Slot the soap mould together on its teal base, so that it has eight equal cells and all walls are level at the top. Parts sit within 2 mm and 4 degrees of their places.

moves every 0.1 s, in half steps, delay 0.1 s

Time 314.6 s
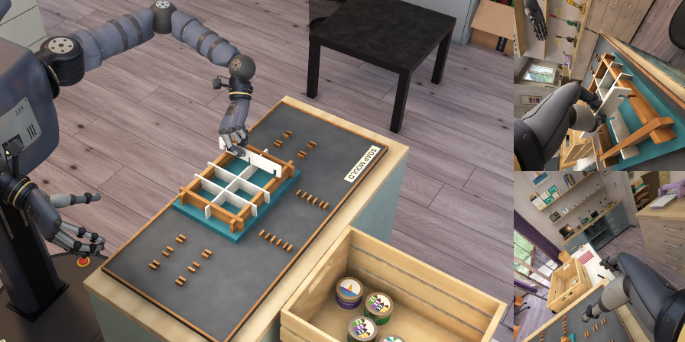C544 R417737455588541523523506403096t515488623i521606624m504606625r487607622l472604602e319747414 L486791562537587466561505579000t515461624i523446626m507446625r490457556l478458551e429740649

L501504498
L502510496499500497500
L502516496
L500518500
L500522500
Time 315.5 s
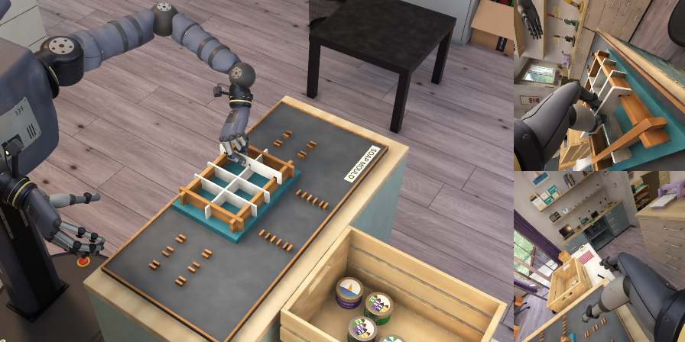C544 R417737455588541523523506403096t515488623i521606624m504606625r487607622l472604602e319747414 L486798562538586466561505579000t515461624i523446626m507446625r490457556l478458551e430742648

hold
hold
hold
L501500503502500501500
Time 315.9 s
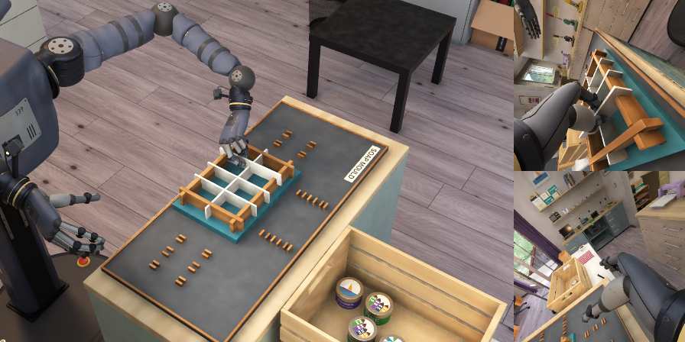C544 R417737455588541523523506403096t515488623i521606624m504606625r487607622l472604602e319747414 L486800562538586466561505579000t515461624i523446626m507446625r490457556l478458551e430741648

L502502505
L503502503501500503500
L501502503
L499504497504498502500
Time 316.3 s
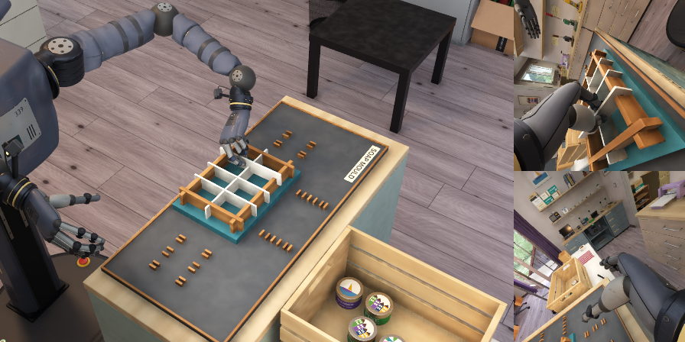C544 R417737455589541523523506403096t515488623i521606624m504606625r487607622l472604602e319747414 L486800562537587466561505579000t515461624i523446626m507446625r490457556l478458551e430741648

L499504493
L499504493501500503500
L500504496
L503506499
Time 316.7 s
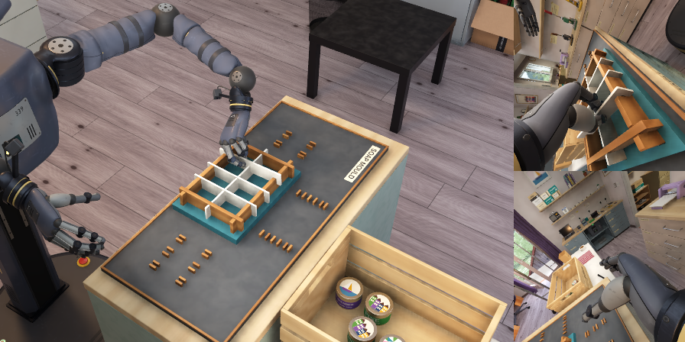C544 R417737455588541523523505403096t515488623i521606624m504606625r487607622l472604602e319747414 L486800562536588468560505580000t515461624i523447626m507446624r490457556l478458551e431742647

L504508502
L504516502
L502524501
L503522499
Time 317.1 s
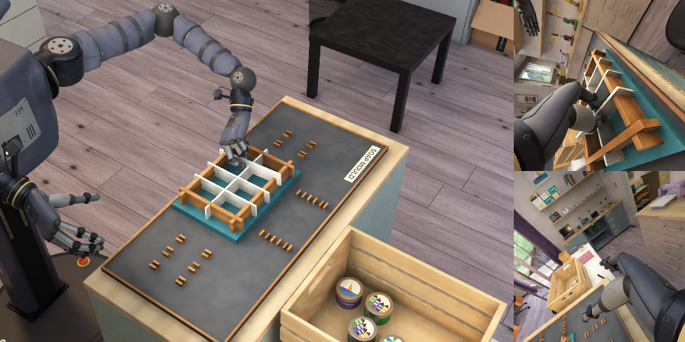C544 R417737455589540523523506403096t515488623i521606624m504606625r487607622l472604602e319747414 L486801562536588468560505580000t515461624i523446626m507446624r490457556l478458551e431742647

hold
L500504500
hold
Lt501488496i499507498m499505498
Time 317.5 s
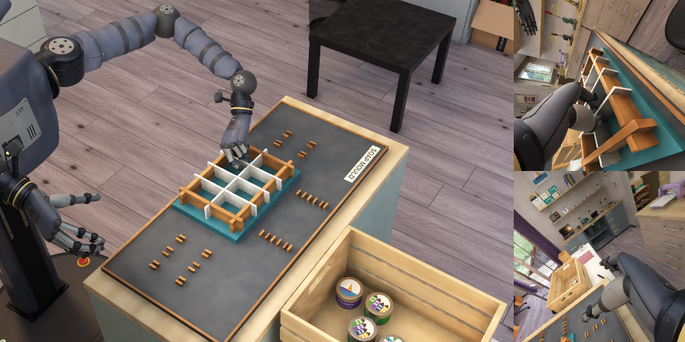C544 R417737455588541523523506403096t515488623i521606624m504606625r487607622l472604602e319747414 L486804562535588468560505580000t515461624i523446626m507446625r490457556l478458551e431742647

L500502500t501496499i500502499m499502499
Lt500501500i500499500m500499500
L500502500t500502500i499498500m501498500
Lt500503500i500497500m501497500
L500500500t500504500i500496500m500496500
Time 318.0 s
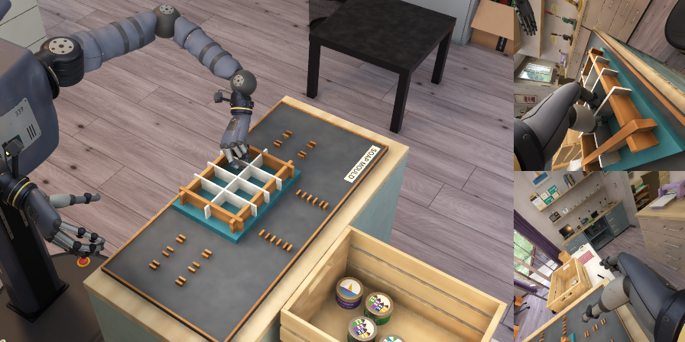C544 R417737455588541523523506403096t515488623i521606624m504606625r487607622l472604602e319747414 L486804562535588468560505580004t514463624i523444626m507444625r490457556l478458551e431742647

Lt500503500
Lt500501500i500496500r500501502l500500502
Lt501500500r500502506l500501504
Lt501500500i500499499m499499500r500502504l501503505
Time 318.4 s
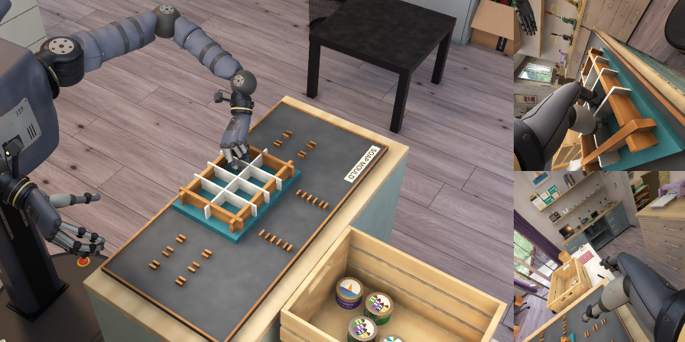C544 R417737455588541523523506403096t515488623i521606624m504606625r487607622l472604602e319747414 L486804562535588468560505580011t514466624i523440626m507441625r490458557l478458552e431742647

L501498498r501503504l501502505
Lt500501500r500501505l500500503
Ll500500503
hold
